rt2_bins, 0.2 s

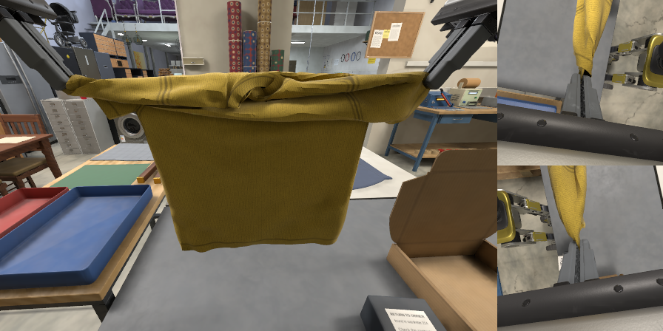R 416 -275 510, 0 50 -86, 100 0 0, 3. L 416 218 510, 0 -50 -87, -100 0 0, 2. Base. Head -3 25. Camera 132 -5 515, 90 -5 -42, -5 -100 0

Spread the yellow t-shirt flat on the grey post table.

0 119 129 122 128 128 128 255 119 126 122 128 128 128 248 128 128 128 128 128
